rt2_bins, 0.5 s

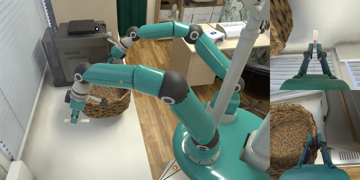R 668 110 167, 49 51 -71, 66 -74 -8, 13. L 512 456 160, 26 19 -95, -58 81 0, 12. Camera 6 751 767, 44 -62 -65, -81 -58 1

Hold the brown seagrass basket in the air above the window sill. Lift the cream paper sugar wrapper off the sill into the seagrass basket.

0 128 128 128 128 128 128 254 158 67 185 128 128 128 255
